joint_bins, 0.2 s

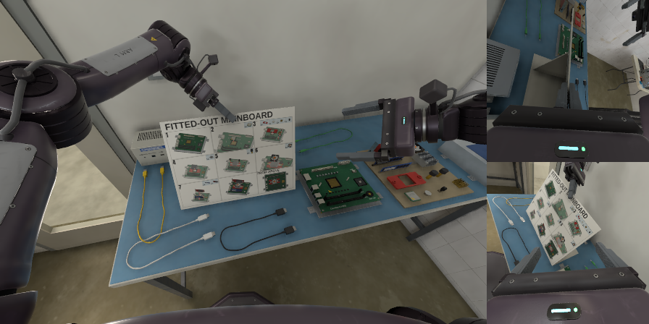R joints 96 99 -79 124 -47 31 -129, 464 -262 309, 48 70 -53, 87 -30 40, 110. L joints 105 10 -115 41 -65 74 -113, 613 12 254, -26 -72 -65, -86 -14 50, 3. Torso joints 737. Base. Head -2 49. Camera 134 -5 595, 66 -3 -75, -4 -100 0

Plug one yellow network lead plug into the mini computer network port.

128 128 128 129 128 128 128 255 132 137 143 143 118 115 128 0 128 128 128 128 128 128
